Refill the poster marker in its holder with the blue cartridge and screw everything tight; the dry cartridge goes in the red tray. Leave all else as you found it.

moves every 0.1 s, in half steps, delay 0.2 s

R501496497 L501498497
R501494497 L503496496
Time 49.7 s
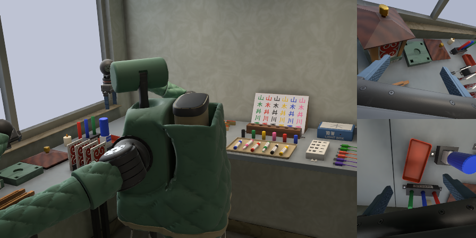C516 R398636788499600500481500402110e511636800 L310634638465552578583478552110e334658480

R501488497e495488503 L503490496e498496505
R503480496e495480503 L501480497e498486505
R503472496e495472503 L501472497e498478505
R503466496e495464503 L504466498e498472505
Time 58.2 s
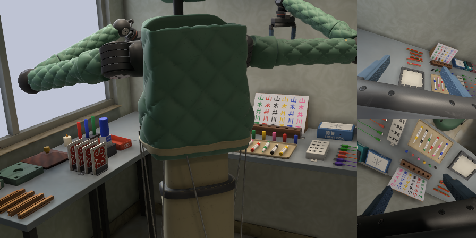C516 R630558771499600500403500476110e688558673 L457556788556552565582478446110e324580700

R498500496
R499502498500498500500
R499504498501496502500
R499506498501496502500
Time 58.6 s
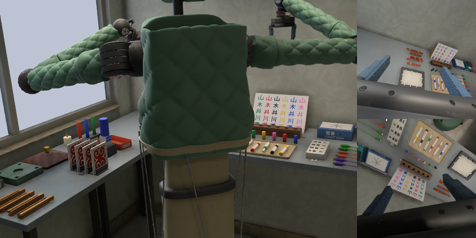C516 R630558771499600500403500476110e688558672 L457556788556552565582478446110e324580700

R498508496503494501500
R497510499503494501500e500508504
R497512499501494502500e498510510
R498514501501492502500e499512507
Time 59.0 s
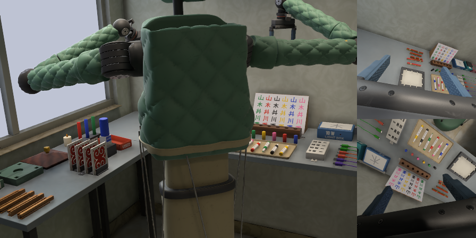C516 R630561771498600502404499472110e688560671 L457556788556552565582478446110e324580700

R498514501503490501500e498506505
R497520499503490501500e500510500
R496520500504490503500e500512500
R495522503504490503500e499514503
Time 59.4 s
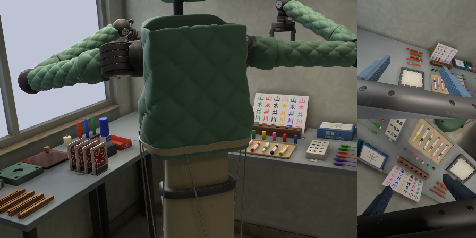C516 R630565772497600502406498466110e688563670 L457556788556552565582478446110e324580700

R495524503504488503500e496512506
R493528503504486503500e496514506
R493530503504486503500e497518504
R491532504504484503500e499520503
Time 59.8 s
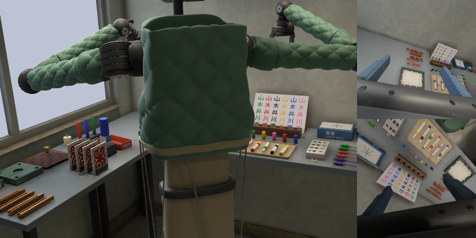C516 R629571773495600504409497458110e688567669 L457556788556552565582478446110e324579700

R489532505504482505500e497518504
R488534503504482505500e495522504
R485536505506482504500e495522504
R483540506506482504500e495524504
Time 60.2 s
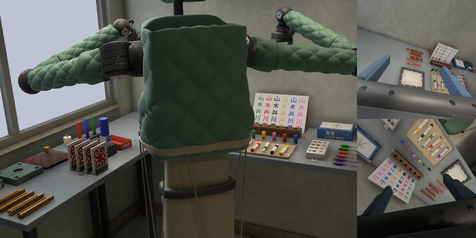C516 R627579775491599506416496447110e687573668 L457556788556552565582478446110e324579700

R481540507506480504500e496524506
R477540507507478506500e494526507
R473542508507478506500e494530507
R471542509507476506500e492534511
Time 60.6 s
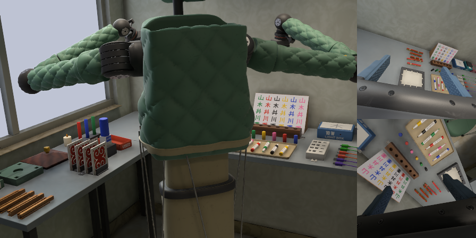C516 R623588777487599509425496435110e686579668 L457556788556552565582478446110e324580700

R468544511509474505500e491532513
R465544510509474505500e491532513
R459544511510474507500e490534516
R454544510511472506500e487534519
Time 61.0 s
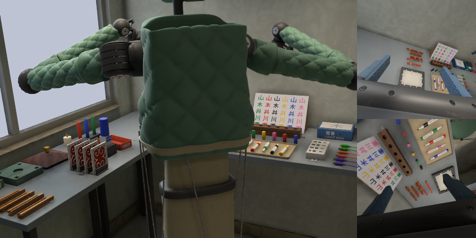C516 R617598780481598511438497422110e683588669 L457556788556552565582478446110e324580700

R450544512511472506500e487536519
R446542512511470506500e488532521
R440542513513468505500e484536527
R435540513514468507500e482538528
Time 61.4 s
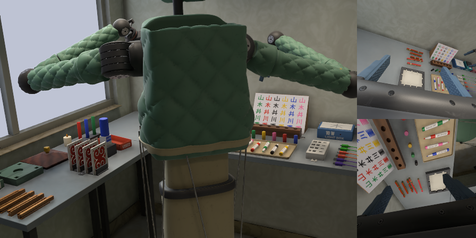C516 R608607782475596514453501412110e681595671 L457556788556552565582478446110e324579700

R431538512516468506500e481538531
R426536512516468506500e480536533
R424532511516466506500e478536537
R418530509519464507500e476536538
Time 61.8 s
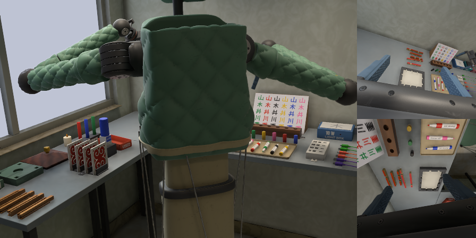C516 R593617786467593517478510403110e676606676 L457556788556552565582478446110e324580700

R414528509519464507500e475536540
R411524508520466504500e472536544
R409520507520464504500e469538547
R405518505520464506500e467536548
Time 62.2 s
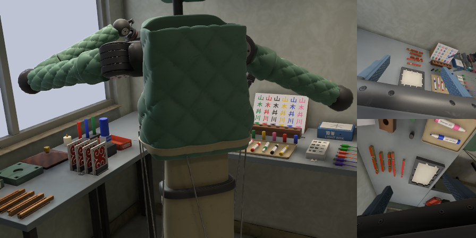C516 R575624789459589519503523403110e671614684 L457556788556552565582478446110e324579700

R404516503522464505500e467534548
R402512502524462504500
R402508499524462504500
R400506498526462503500
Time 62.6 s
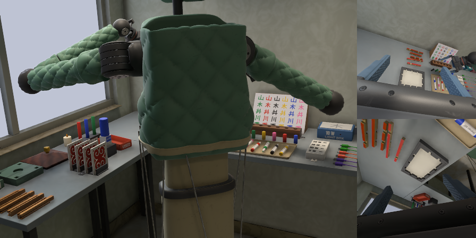C516 R555628791451585521528538412110e665620693 L457556788556552565582478446110e324579701

R402504497525464502500e457530560
R403500497525464502500e457524560
R405498496527464501500e456524558
R404496492529464500500e453524560
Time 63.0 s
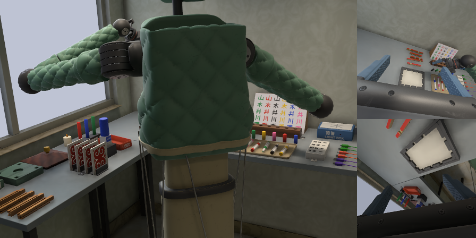C516 R534630791444580521550553431110e657626704 L457556788556552565582478446110e324579701

R405494489529464500500e453520560
R406492487529464500500e453516560
R406490484529462500500e451514560
R409490481529464500500e453510560
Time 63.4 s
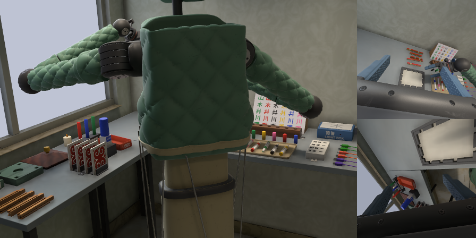C516 R513629789439576522565564459110e648629715 L457556788556552565582478446110e324579701

R411488480529466500500e451506560
R414488476530466497500e451504560
R416486475530466497500e450500559
R418486472528466498500e454498557
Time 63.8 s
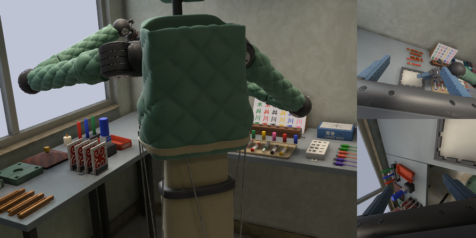C516 R494628786434572521573568492110e640630727 L457556788556552565582478446110e324579701

R422486470530466497500e456494556
R427488468530466497500e457492553
R430488469528468498500e458488553
R436488468528470498500e459486550
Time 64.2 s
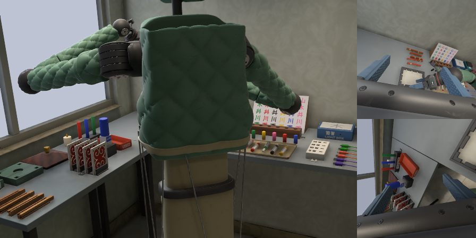C516 R480626781431570520573566520110e633629736 L456556788556552565582478446110e324579701

R439488469528470498500e460484547
R444490469527472496500e459484545
R448492474527474496500e460484543
R450492473529474495500e463482544
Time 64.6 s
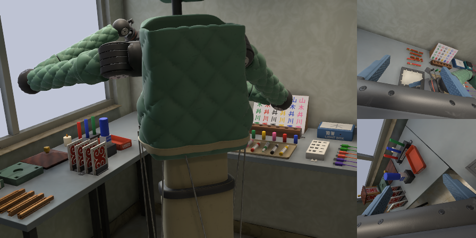C516 R465624774428567518565556551110e623625748 L456556788556552565582478446110e324579701

R455492475527474496500e464480541
R460494477524476495500e467480538
R463496478524478495500e468478535
R464496479524480495500e467478533
